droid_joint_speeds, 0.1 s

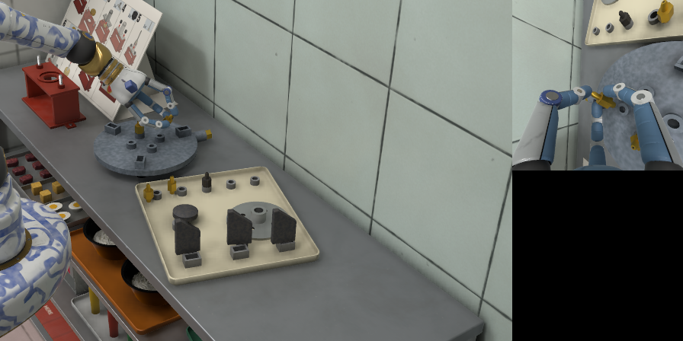R joints -69 63 -52 85 -11 46 -84, 610 164 105, 49 -63 -61, -40 46 -79, 21, tips 0 -18 145, 16 8 145, -17 9 146. Torso joints 528. Base. Camera -469 -1195 1040, 60 60 -53, 72 -69 4

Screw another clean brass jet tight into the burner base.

[-0.15, 0.26, -0.07, -0.08, -0.12, 0.07, 0.19, 0.96, 0.000, 0.000, 0.000, 0.000, 0.000, 0.000, 0.000, 0.000, 0.000, 0.000, 0.000, 0.000, 0.00]
